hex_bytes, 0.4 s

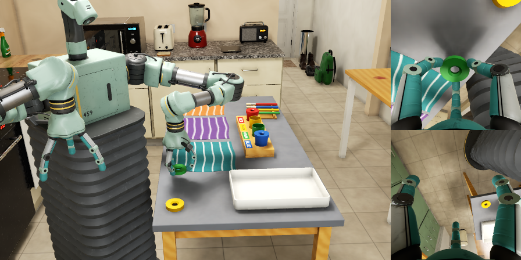R -334 488 900, 0 100 0, 67 0 74, 142, tips 0 -82 147, 71 41 147, -71 41 147. L -82 686 1215, 0 100 -1, -49 0 -87, 52, tips 0 32 146, 30 -18 146, -31 -17 146. Base. Camera 739, -1 41 91, 100 3 0

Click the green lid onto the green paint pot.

7FE7FA8028008008000008008008008008008008008008008C85D15768037E9802BB8800800800800800800800800800800800800
